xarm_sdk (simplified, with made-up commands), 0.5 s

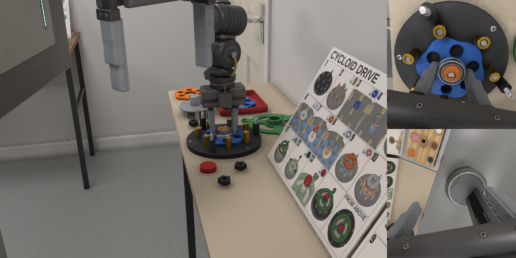R 395 -203 377, 0 0 -100, -66 -76 0, 110. L 419 423 36, 0 0 -100, 97 24 0, 46. Base. Camera 491 -701 511, -12 91 -38, 99 11 -5
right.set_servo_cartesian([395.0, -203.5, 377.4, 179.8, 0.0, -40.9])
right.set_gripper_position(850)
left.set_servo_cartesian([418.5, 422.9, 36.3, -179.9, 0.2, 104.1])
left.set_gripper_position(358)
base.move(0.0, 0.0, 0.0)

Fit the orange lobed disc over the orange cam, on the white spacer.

right.set_servo_cartesian([394.7, -203.2, 377.6, 179.8, -0.1, -40.9])
left.set_servo_cartesian([418.5, 423.5, 45.9, -179.8, 0.0, 104.1])
left.set_gripper_position(466)
